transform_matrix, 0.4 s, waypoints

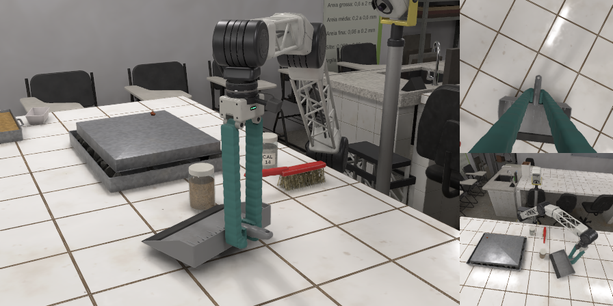R 787 713 65, -1 0 -100, 92 39 -1, 18. Camera 1247 1643 609, -40 -86 -33, -91 42 -1
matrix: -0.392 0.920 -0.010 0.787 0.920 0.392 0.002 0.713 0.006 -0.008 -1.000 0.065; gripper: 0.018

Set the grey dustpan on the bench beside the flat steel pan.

matrix: -0.352 0.936 0.009 0.884 0.935 0.352 -0.041 0.633 -0.041 -0.006 -0.999 0.066; gripper: 0.000
